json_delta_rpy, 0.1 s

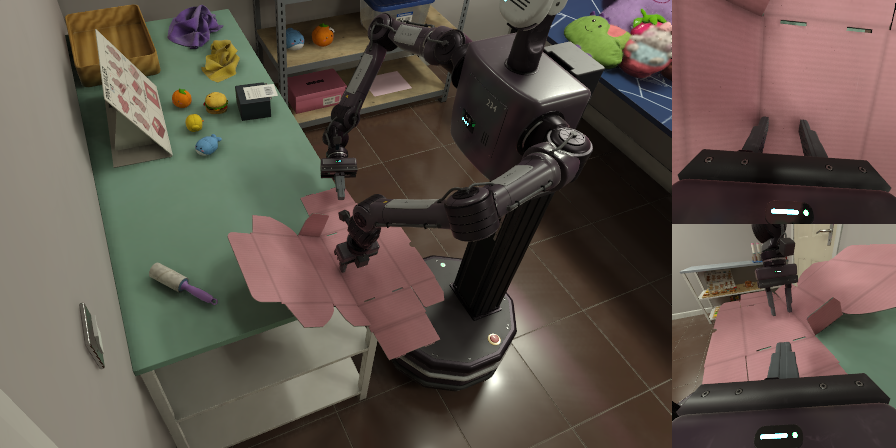R 412 -187 847, 29 91 -30, 96 -29 2, 0. L 474 33 797, 1 -22 -98, -100 -2 0, 43. Base. Camera 925 847 2015, -29 -60 -75, -92 39 4

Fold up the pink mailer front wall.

{"right": {"position": {"x": -22.7, "y": -7.1, "z": -2.4}, "rotation": {"roll": 4.7, "pitch": -1.2, "yaw": -1.3}}}
